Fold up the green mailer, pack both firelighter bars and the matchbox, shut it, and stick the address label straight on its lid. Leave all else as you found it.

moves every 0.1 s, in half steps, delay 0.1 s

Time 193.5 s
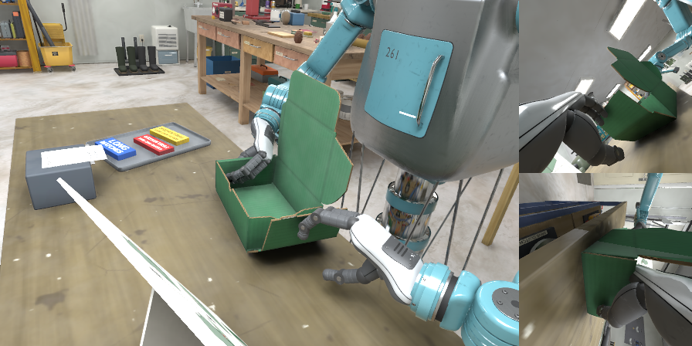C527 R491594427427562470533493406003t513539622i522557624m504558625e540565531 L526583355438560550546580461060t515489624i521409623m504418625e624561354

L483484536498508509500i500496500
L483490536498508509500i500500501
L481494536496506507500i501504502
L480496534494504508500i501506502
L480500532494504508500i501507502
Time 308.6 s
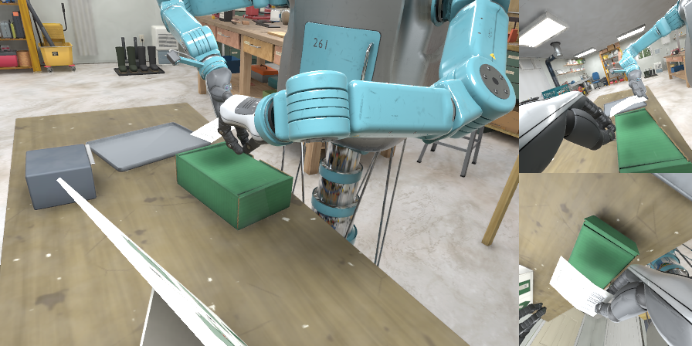C527 R494563432554503416515598513000t516541624i518551626m506545563e442517534 L497560390498583556581534452000t515458624i522449625m504450625e577534383

R500538500506500492500e503510489
R498530501509500489500e502512493
R498522501513500486500
R499514498516500483500
R500510500519500480500
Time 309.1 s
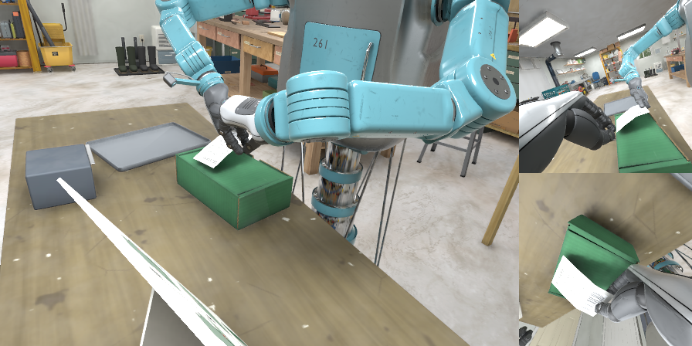C527 R494571432554505416524595521000t516541624i518551626m506545563e442521532 L497560390498583556581534452000t515458624i522449625m504450625e578534383

R500506500518500481500
R500502500514500484500t503509497i501489496
R500502500509500489500
hold
R500500500
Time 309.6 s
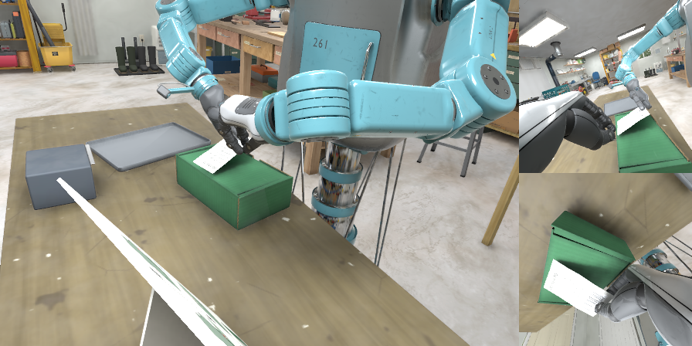C527 R494573432555508417537587533000t516541624i518551626m506545563e443523530 L497560390498583556581534452000t515458624i522449625m504450625e578534383

hold
hold
L493502512
L485506527
R500500500502498499500 L477508544
R500502500502498501500 L471510554
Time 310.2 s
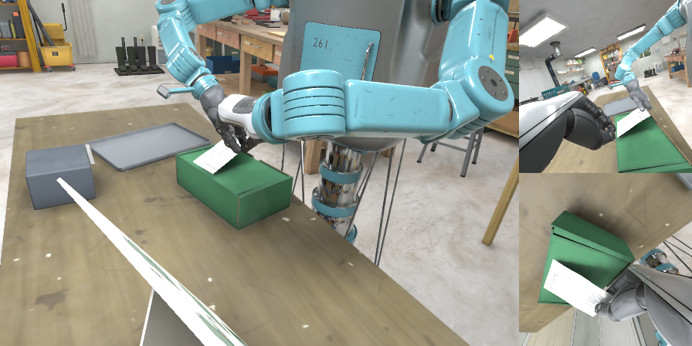C527 R494573432555508417537587533000t516541624i518551626m506545563e443523530 L496560393498583556581534452000t515458624i522449625m504450625e577535384

L468512558
L468512558
R499500502502498499500 L468512558e483510515
R499500502502498501500 L468510558e481508515
L474514549e483510515
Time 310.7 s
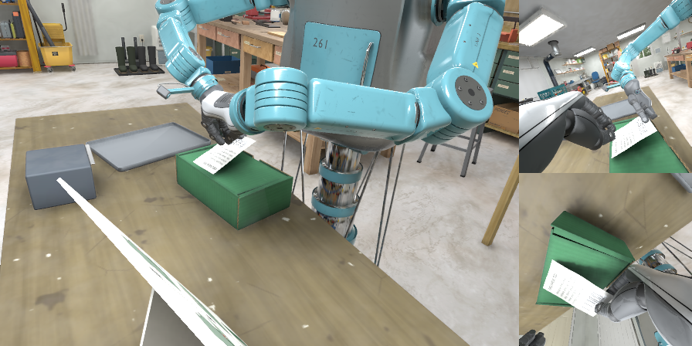C527 R494573432556510418536586535000t516541624i518551626m506545563e443523529 L487563408498583556581534452000t515458624i522449625m504450625e573539388

R500502500501498502500 L481520538
L487528522
R500500500 L495532512
R500500500502498501500 L499534504
L501532502
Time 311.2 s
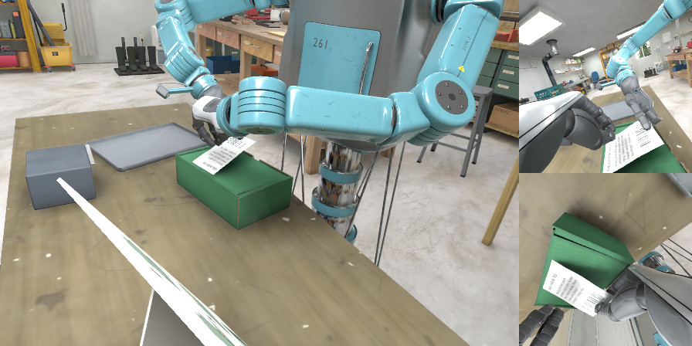C527 R494573432557511419535587536000t516541624i518551626m506545563e443523528 L483569417498583556581534452000t515458624i522449625m504450625e570542392

R500500500 L501530502
L499528502
R500500500500498500500 L498520501
L500514500
L502510499
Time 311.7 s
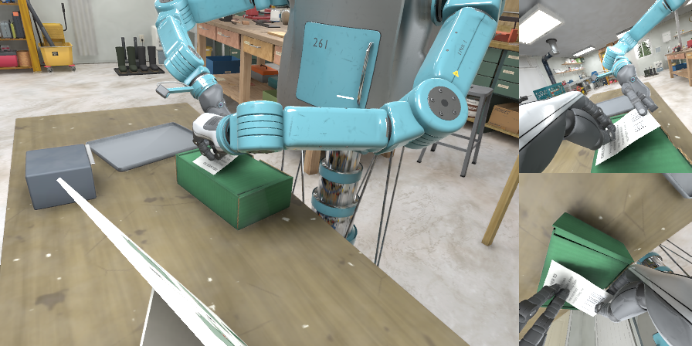C527 R494573432558512420534587537000t516541624i518551626m506545563e443522528 L482577417498583556581534452000t515458624i522449625m504450625e570544394

L500512500
L500512500
L500512500
R498500501 L500512500
L500514500
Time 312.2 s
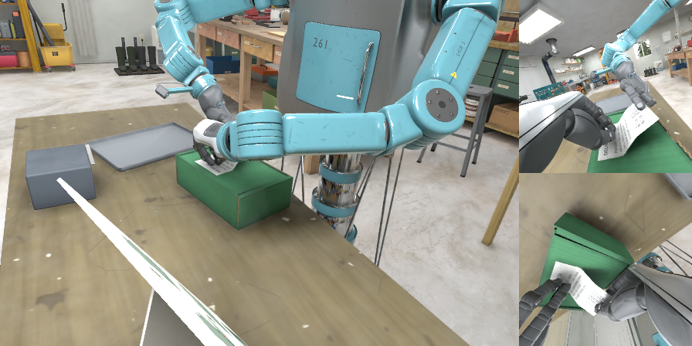C527 R494573432558512420533586537000t517541624i518551626m506545563e443522528 L482579417498583556581535452000t515459624i522449625m504451625e569545395

hold
R499500498 L502512499
hold
Lm500500501
hold
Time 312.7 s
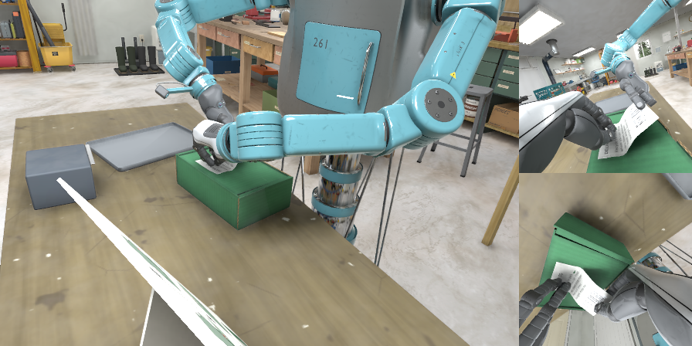C527 R494573432559512420533586537000t517541624i518551626m506545563e443522528 L482580417497583556581535452000t515459624i522449625m504451624e569545395

hold
hold
R499500498
hold
hold
R499500498495502505500t501505499i500494498 L502504499
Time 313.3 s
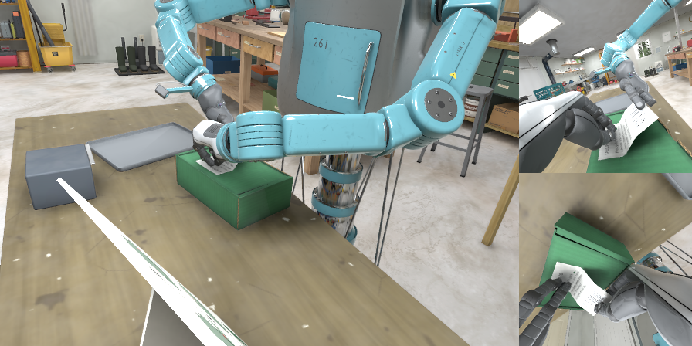C527 R494573432559512420533586537000t517541624i518551626m506545563e443522528 L482580417497583556581535452000t515459624i522449625m504451624e569545395

R499498498489502511500t501500500i500499500 L504498501
R500494500485500514500t500499500i500501500 L508494506
R500494500483500515500t500498500i500502500 L511494511
R500496500481502515500i500504500 L513498511
R501498502484502517500t500498499i499508501 L513504511
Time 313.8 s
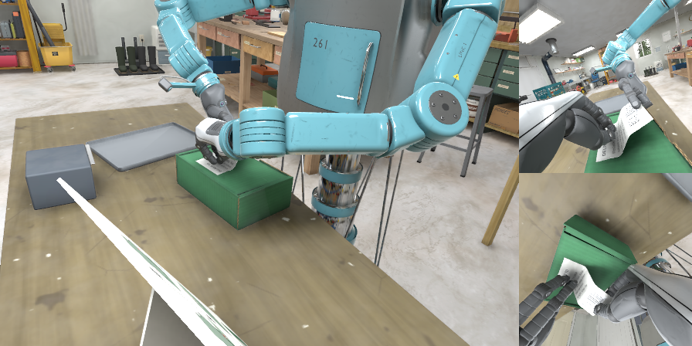C527 R493572432557509418525593528000t517538625i517550625m506545563e442521530 L484579418498583556581534452000t515459624i522449625m504451625e571546395

R501496502485502514500t500492499i499515500m500499504 L508510508
R500496500487502512500t499489499i498520499m500499506 L505512503
R500498500491500506500t499493500i497520497m500500506 L502504501t502486495i498510496m501504498
R498500501497500503500i498514496m500500504 L502494501t503475489i497517492m501507496
Rt499501501i498507498e497492497 L508488506t504470485i497521490m501509495
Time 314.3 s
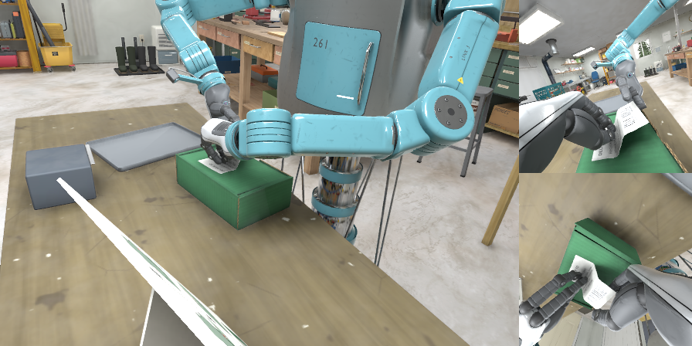C527 R494571432555505417514598516013t516529624i516569625m506544568e442521532 L486580420497583556581535452000t515458623i522450625m504451625e574548395

Ri499501499m500499505 L514486513
Ri499497501 L516494514t505474486m500509495
R502500499i500495502 L513500511e515500494
Ri500493502 L508508508i497520489
Ri500493501 L505514505500502500500
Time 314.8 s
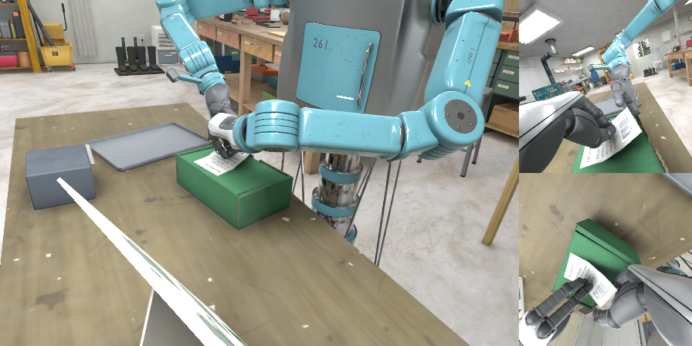C527 R494571432555505417514598515014t515529625i514573624m506543574e442519532 L489578423498583556581534452000t514454622i521451625m505451625e578548393

Ri500493500m500501501 L502518501t504481491i498516492m500507496
Ri500493500 L502518501t504486494i498511495m500505498
R505498503i501492500 L502518501t504483492i498514493m501505497
R508496506i501492499 Lt505480490i498516492m501506497
R508496508i501492499 Lt505477488i498519490m501507496
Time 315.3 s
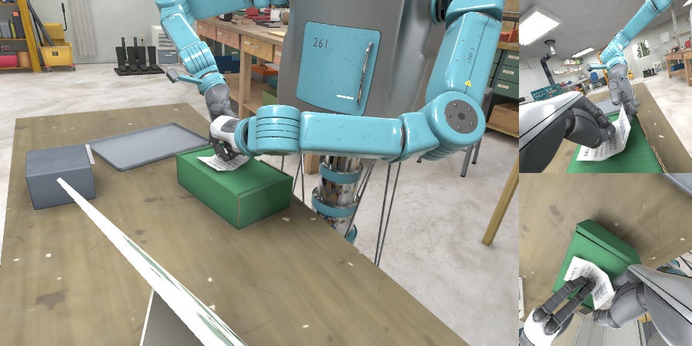C527 R494571432555505417514598515011t515529625i514568626m506544574e442519532 L489579423497583556580535452000t513455623i521450625m504452623e578549394

R508498508i501492498 Lt505475486i498521489m501509496
R508498508
R508498508 L502510501i497520490
R508498508i500496499 Lt504476487
R508496508
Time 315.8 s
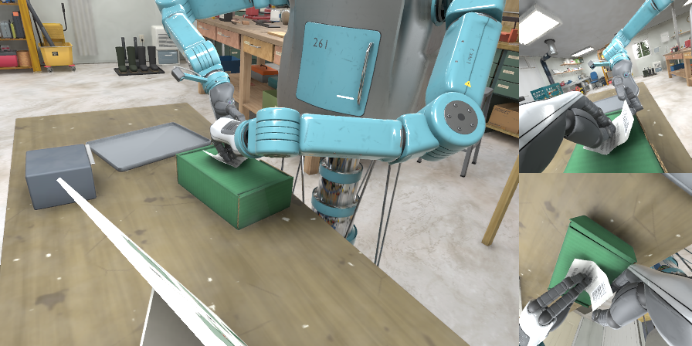C527 R496571434555505417514598515009t515530625i516563625m506544575e442519533 L489580423498583556581535452000t515453622i522449625m507451624e578549394

R508496508i500498499
R506500507i500503501
hold
hold
R500500500i500502500
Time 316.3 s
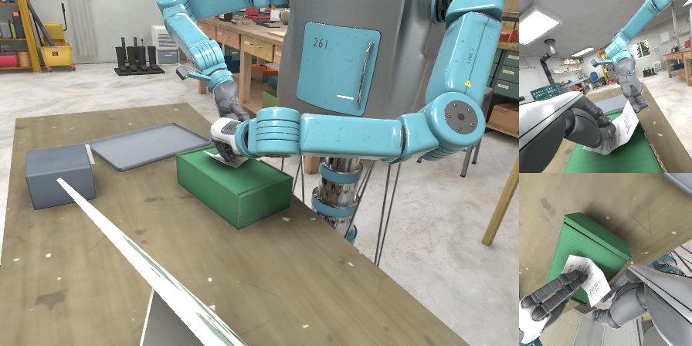C527 R498570436555505417514598515008t515530625i516562625m506544575e442519534 L490580423498583556580535452000t515453622i522449626m507451624e578549394

hold
R500500500501500498500
R497502497509500489500
R495504495518500481500
R494506493522502473500
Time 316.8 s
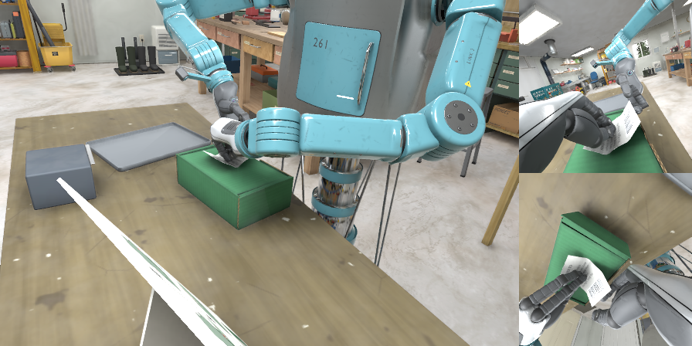C527 R498571436555506417517597518009t515530625i516564625m506544575e442519534 L490580424498583556580535452000t515453622i522449626m507451624e578549394

R495506495523502471500
R494506493523502471500
R496504493524500473500
R496504495522500473500
R495504495520502476500
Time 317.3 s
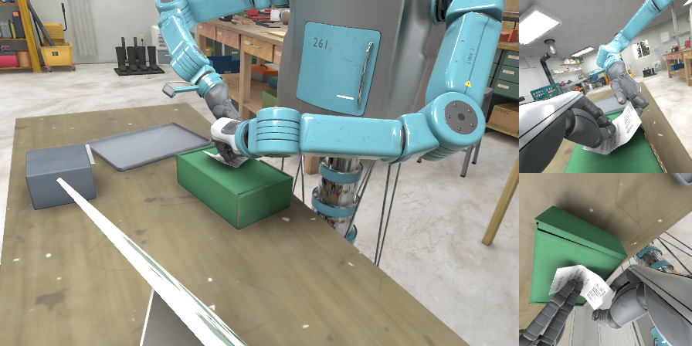C527 R497572434556509418541584537009t515530625i516564625m506544575e443522530 L489580423498583556580535452000t515453622i522449626m507451624e578549394

R497504497512502484500
hold
R499500498
hold
Rt500505499i500498500
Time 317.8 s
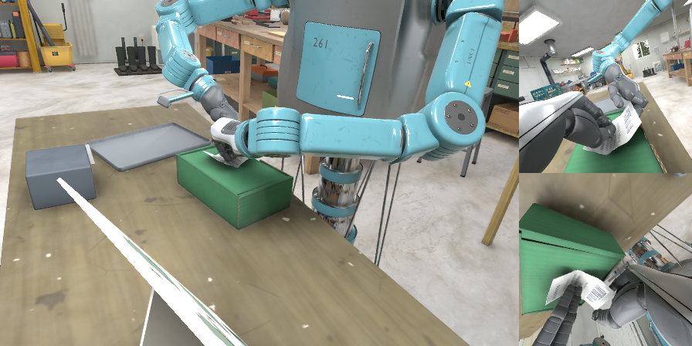C527 R496573434556510418550574544009t515530625i516564625m506544575e443524528 L490580423498583556580535452000t515453622i522449626m507451624e578549394

R500502500t500507499i500496500
R502504501t500506500i500496500
R502506501t500504500i500495500
R502508501t500503500i500495500
R502508501t500504500i501495500
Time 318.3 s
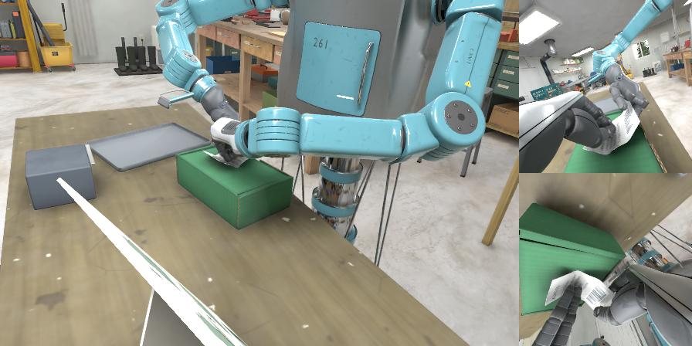C527 R496573434556510418550574544001t515536624i516560625m506544575e443525528 L490580423498583556580535452000t515453622i522449626m507451624e578549394

R504508501t500504500i501495500
R504506501t500504500i501495500
R502506501t499504500i500495500
R501504502t500504499i500496499m500500499
Rt500508497i501492497m500500497
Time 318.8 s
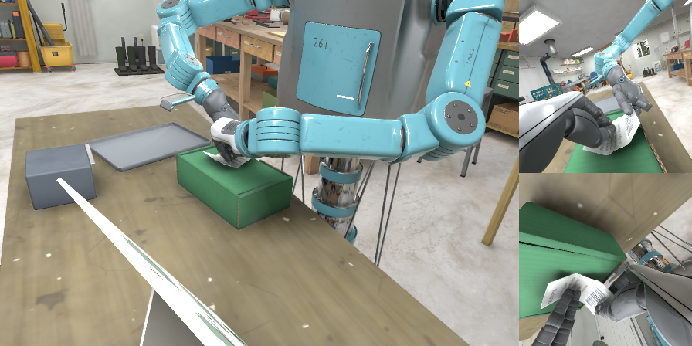C527 R497575434556510418550574544000t515540625i516554626m506544575e444526528 L490580424498583556580535452000t515453622i522449626m507451624e578549394

Rt501509496i502491496
Rt501510496i502489496m500500497
Rt501510497m500500497 L500506500t503480489i497518491m497507496
Rm500500497 L500498500t501487493i498513494m497504498
Rt501510497m500500497 L499486498t501495497i499507497m497501499
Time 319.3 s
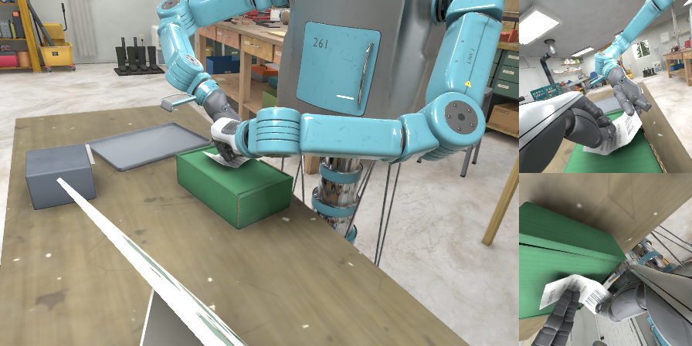C527 R498575434556510418550574544000t515542624i517553626m506544571e444526528 L490580424498583556580535452000t515453622i522449626m506451624e578549394

Rm500500497 L498474494t500504500i500501500m499498501
Rm500500497 L496464495t500505501i500499501
Rm500500497 L491460488
L485458483m500499501
Rm500500497 L485464483
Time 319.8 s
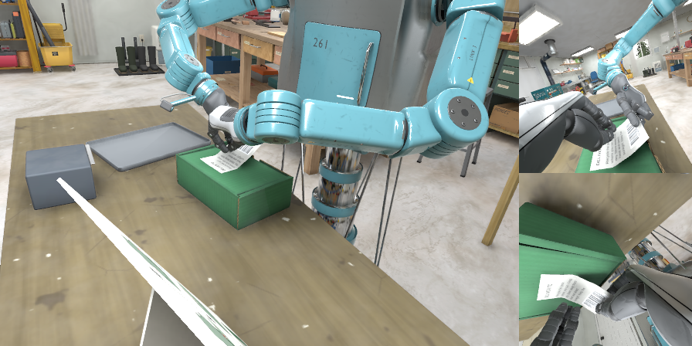C527 R497575434556510418550574544000t515542624i517553626m506544566e444526528 L489573422498583556581534452000t513457622i523449626m503450625e577547392

L488474487
R497494497497500503500 L489488491t501500500
R494486493492500508500 L490502492i500501500
R489488491491500511500 L492508492
R487494489491500511500 L492508492m500501500
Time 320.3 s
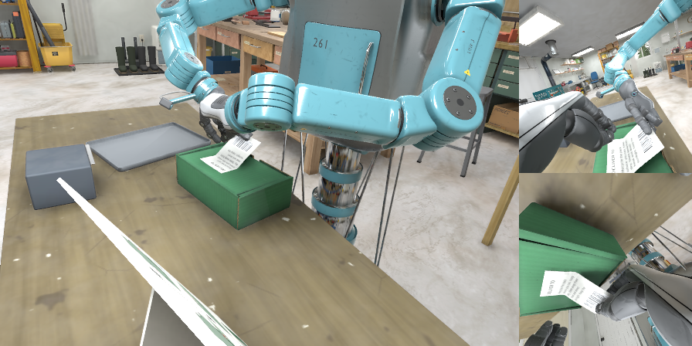C527 R497574434556510418548577542000t515542624i517552626m507544563e444525529 L485568419498583556581534452000t513458622i523450626m503449626e573543391

R487502489492500508500 L492508492
R490508492494500508500 L492508494i499501500
R495508495 L495506495m501501499
L498502499t501499500
Rt503507498i501493498m500501499
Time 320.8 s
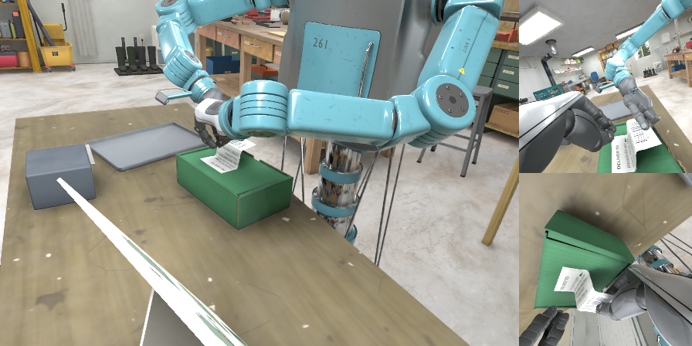C527 R494574431556509417542583537000t514542624i517552626m507544563e443524528 L483570417498583556581534452000t513458622i522450625m503450626e571543392

Rt503504499i501495499m500501501
Rm500500502 Lm500501500
Rm500499503
Rt503506498 L501502498
hold
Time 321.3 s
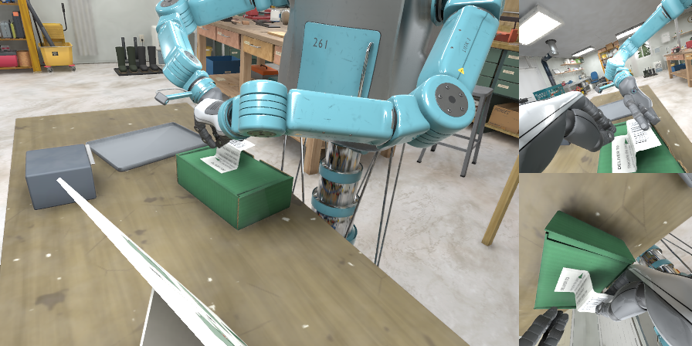C527 R494574431555509417542583537000t514541625i517552626m506544565e443524528 L483570417498583556581534452000t513458623i522451625m504450626e571542392

hold
hold
Rt503509497i500494497 L509504489
R499498498m500501499 L519508480
R499496498501500498500i501493497m500501498 L529512471
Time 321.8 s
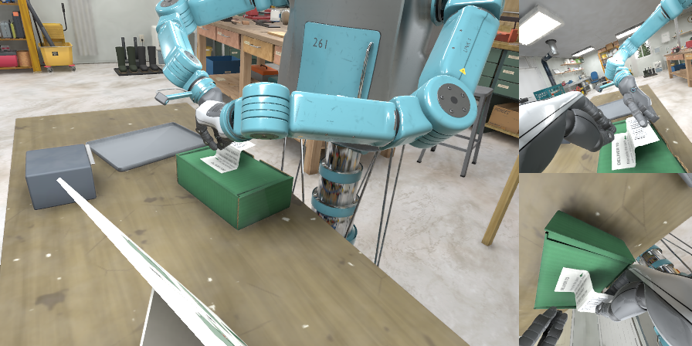C527 R494574431555509417542583537000t514541624i517552626m506544566e443524528 L485570415498583556581534452000t513458623i522451625m504450626e571543392

R500496500 L533514468
R500496500503500497500t504508498 L534514466
R500494500503500497500m500500499 L533516468
R499494498503500497500 L526518474
R498496499501500498500 L518518483
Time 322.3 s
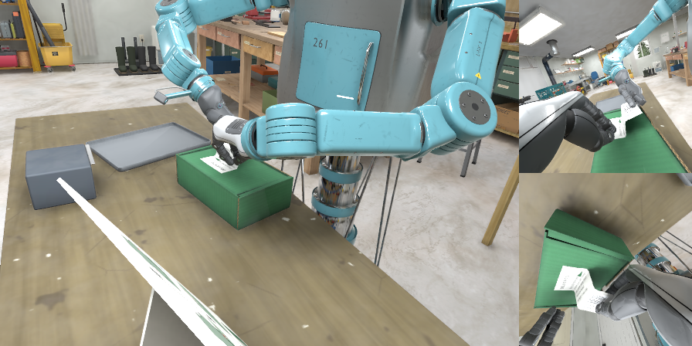C527 R494573431556509417544581539000t515542624i517553626m506545564e443524528 L493574407498583556581534452000t513458623i522451625m504450626e578544389

R498496499501500498500 L509520489
R500496500501500498500 L505522495t501499499
R500496500501500498500 L502520499
R500496500501500498500 L500518500
R499494498 L500510500t501499500m500501499
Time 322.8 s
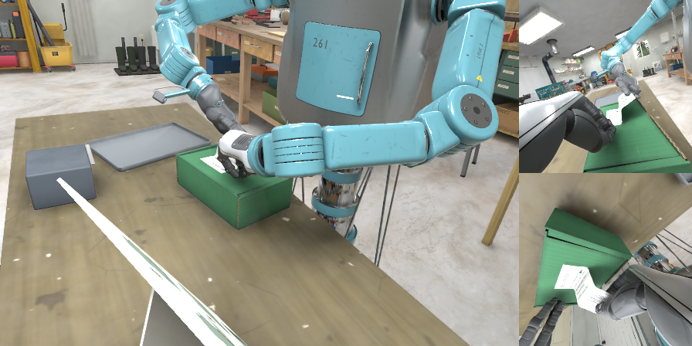C527 R494572431556509418546579540000t515542624i517553626m507545563e443524528 L495579405498583556581534452000t513459622i522451625m504450626e580545390

R498492499
R497490497e497490497
R497488497e495488497
R498488499 Le503496495
R498488499 Li500499500
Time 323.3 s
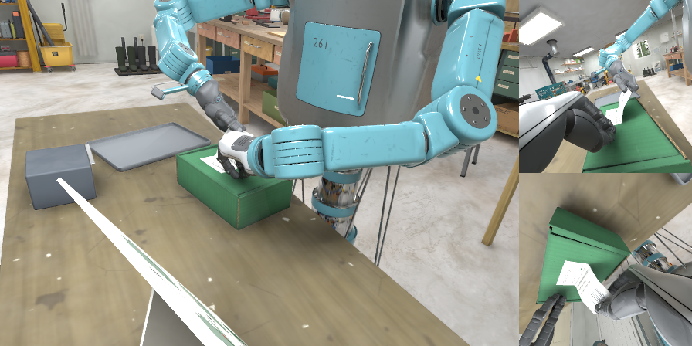C527 R493569430556509418546579540000t517542625i517553626m507545563e443522527 L495580405498583556580535452000t513459622i522451625m504450625e579546390

R497488497
R499488496
R499490496
R498490499
hold
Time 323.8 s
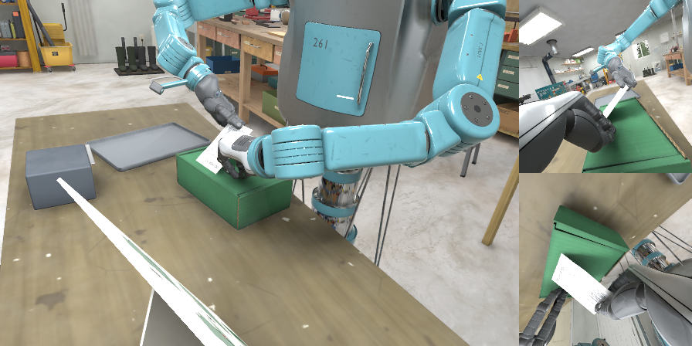C527 R493566430556509418546579540000t517542625i517553626m507545563e442521527 L495580405498583556580535452000t513459623i522452625m504450625e580545389

hold
Li501498501
hold
Lt501499500
R499496498t501508497 L499498498
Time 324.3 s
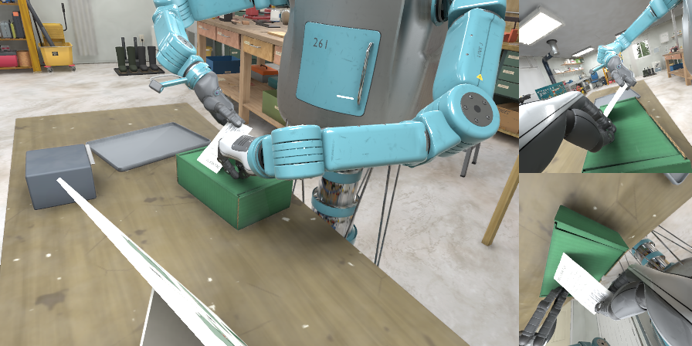C527 R493565430556509418546579540000t517542625i517553626m507545563e442520527 L495580405498583556580535452000t513458622i523450626m504450625e580545389

R499492498 L499490498
R498488499500498500500 L498482499i500501500
R495488497 L498480501
R492494494500496500500 L498480501t500499500i499501500
R492500492500494500500 L498478501
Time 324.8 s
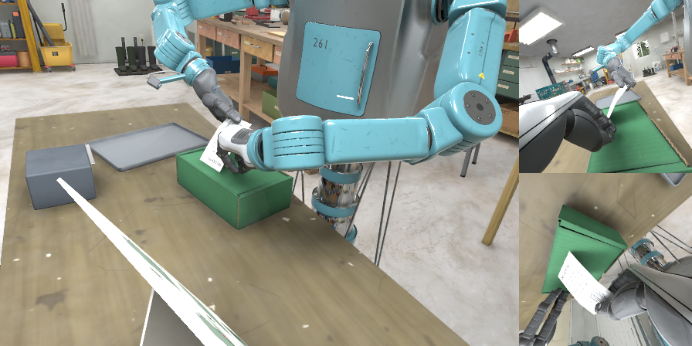C527 R492563429557509418546579541000t516542624i517553626m507545563e442519527 L495576405498583556581534452000t513458623i523450626m504450625e580544389

R494506493 L498478499
R497510497500496500500 L499480498i500501500
R498512499 L500480500
R500510500500500500500 L498482501
R503512503
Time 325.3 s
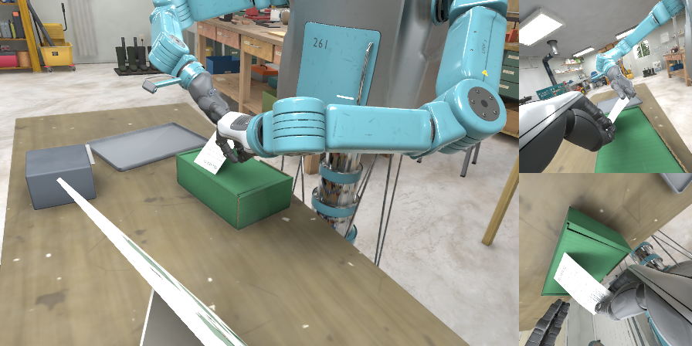C527 R491565428560509420544579543000t516542624i517553626m507545563e442521525 L495571405498583556581534452000t513458623i522450626m504450625e580542387

R506514507497500503500 Lt501498500
R508514508495500505500
R508516508495500505500
R508518506
R508518506497500503500 L500500500i499502499
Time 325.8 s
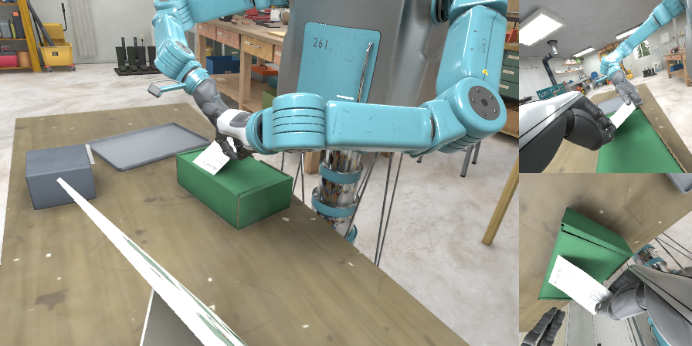C527 R493569430559509420542582540000t516542624i517553626m507545563e443522526 L495570405498583556581534452000t513458623i522450626m504450625e580542387

R508518506495500505500t500507497
R505520505495500505500
R503518503497500503500
R503516503497500503500
R501510502
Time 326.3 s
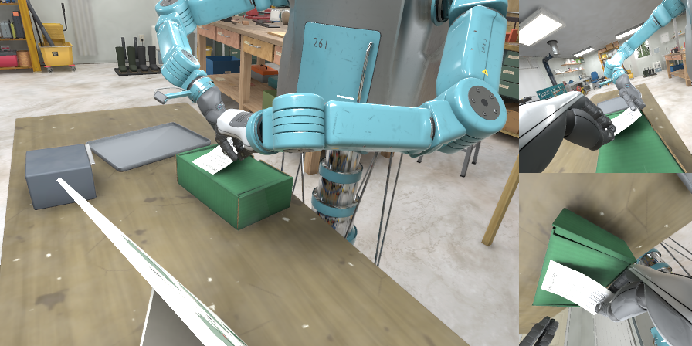C527 R494574431559508420539584537000t516542624i517553626m507545563e443524527 L494570405498583556581534452000t513458623i522450625m504450625e580542387

hold
hold
hold
L489502513
L476504527
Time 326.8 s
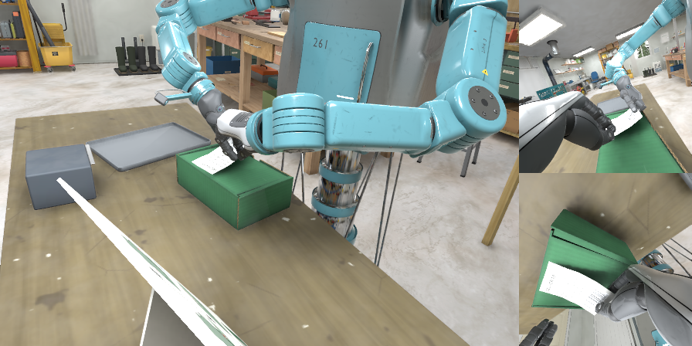C527 R494575431559508420538585536000t516542624i517553625m507545563e444525528 L494570405498583556581534452000t513458623i522450625m504450625e580542387

L464506541
L457508547
L462514542
L472518533
L482524519
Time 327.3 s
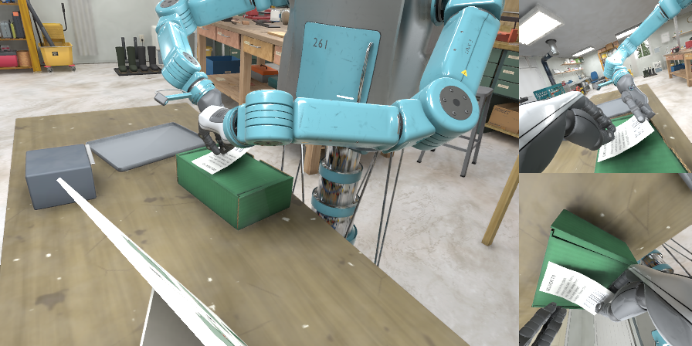C527 R494575431559508420538585536000t516542624i517553626m507545563e443525528 L485572415498583556581534452000t513458623i522450625m504450625e572543392

L491526511
L495522505
L499514502
L500512500
L500512500
